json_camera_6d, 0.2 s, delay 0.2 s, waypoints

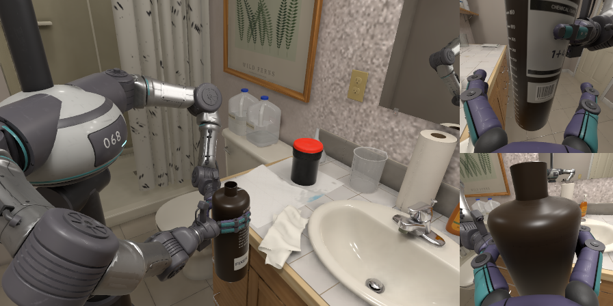R 2 119 636, 66 -34 67, 75 31 -58, 70, tips 0 -40 96, 8 41 97, -8 41 97. L -13 144 699, 32 44 -84, -95 15 -29, 83, tips 0 57 92, 8 -58 92, -8 -59 91. Camera 654, 1 -89 -46
{"right": {"position": [0.002, 0.119, 0.636], "rotation": [0.009, -0.888, -0.459, 0.754, 0.307, -0.580], "gripper": 0.070, "thumb": [0.000, -0.040, 0.096], "index": [0.008, 0.041, 0.097], "middle": [-0.008, 0.041, 0.097]}, "left": {"position": [-0.013, 0.144, 0.699], "rotation": [-0.002, -0.884, -0.467, -0.946, 0.153, -0.286], "gripper": 0.083, "thumb": [0.000, 0.057, 0.092], "index": [0.008, -0.058, 0.092], "middle": [-0.008, -0.059, 0.091]}}

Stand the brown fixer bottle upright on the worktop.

{"right": {"position": [0.001, 0.118, 0.636], "rotation": [0.008, -0.888, -0.459, 0.755, 0.306, -0.580], "gripper": 0.056, "thumb": [0.000, 0.000, 0.089], "index": [0.008, 0.003, 0.092], "middle": [-0.008, 0.003, 0.092]}, "left": {"position": [-0.004, 0.162, 0.675], "rotation": [0.009, -0.890, -0.457, -0.944, 0.143, -0.296], "gripper": 0.083, "thumb": [0.000, 0.052, 0.094], "index": [0.008, -0.053, 0.094], "middle": [-0.008, -0.053, 0.094]}}
